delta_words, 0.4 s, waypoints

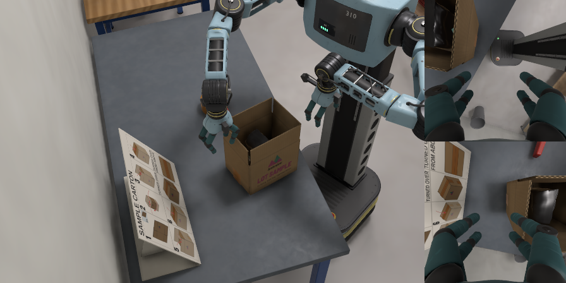R -62 1144 940, 0 100 0, 86 0 51, 50, tips 19 -33 131, 19 33 131, -19 32 131, -19 -33 131. L 273 1143 1047, 3 99 16, 69 -14 71, 79, tips 18 48 131, 19 -48 131, -19 -48 131, -19 48 131. Base. Camera 2192, -6 77 63, 100 7 0

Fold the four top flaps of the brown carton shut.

R left 2 away 1 tipaway 0 open 1t500499499i500501500m500501500r500500500 L left 52 away 67 tipnear 9 cw 15 tipleft 3 open 1t500500500i500500500m500500500r500501500 B500499500
